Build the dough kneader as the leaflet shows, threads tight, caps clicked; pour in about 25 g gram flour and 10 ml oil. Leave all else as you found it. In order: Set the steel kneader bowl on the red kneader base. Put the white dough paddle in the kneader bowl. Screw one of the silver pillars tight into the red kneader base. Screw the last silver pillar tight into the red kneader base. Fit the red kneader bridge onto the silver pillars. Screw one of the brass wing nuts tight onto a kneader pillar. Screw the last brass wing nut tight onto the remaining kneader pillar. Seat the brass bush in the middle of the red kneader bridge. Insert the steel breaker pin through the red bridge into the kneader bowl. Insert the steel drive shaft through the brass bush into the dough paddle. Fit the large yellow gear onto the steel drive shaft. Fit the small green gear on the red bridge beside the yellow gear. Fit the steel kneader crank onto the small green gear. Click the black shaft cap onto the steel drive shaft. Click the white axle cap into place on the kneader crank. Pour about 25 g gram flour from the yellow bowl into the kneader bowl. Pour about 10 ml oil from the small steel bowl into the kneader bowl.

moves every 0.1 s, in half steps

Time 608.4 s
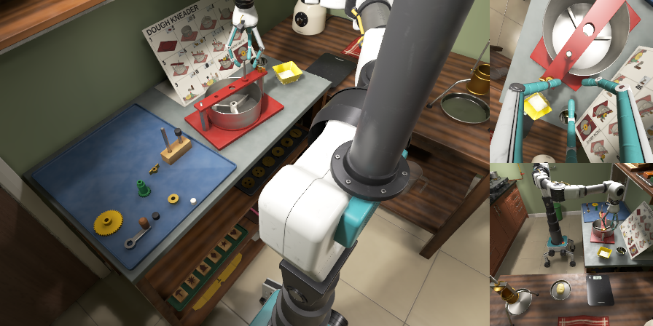C552 R491675507500600499423500564048t500470699i527516699m474515699e566597452

R531478484t500505499
R551486467t500501500
R561492460t500498501
R557496461t500497501
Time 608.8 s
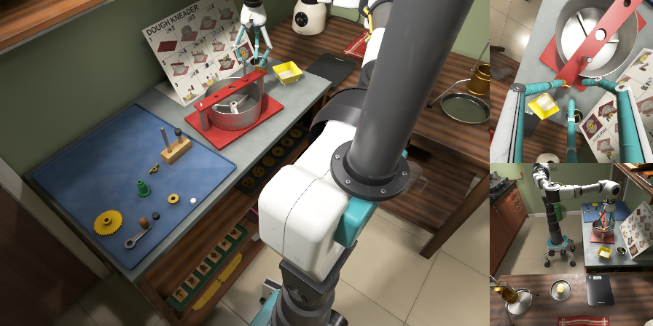C552 R498673504500600500424500564046t500472699i527516699m474515699e574596451

R538496473
Rt500498500
Rt500499500
hold
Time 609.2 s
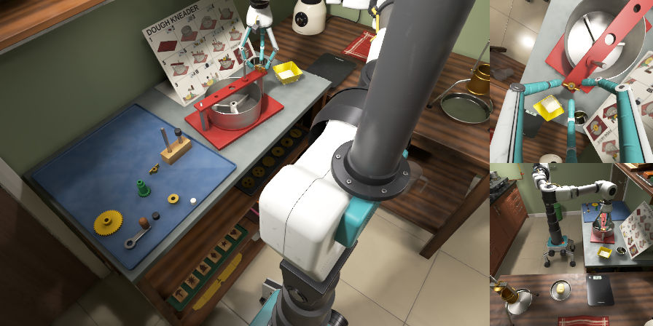C552 R502673501500600500423500564048t500470699i527516699m474515699e579596449

hold
Rt500505500i496498500m505497500
Rt500511500i491495500m510495500
Rt500510500i491494500m509495500
Rt500505500i497498500m504498500
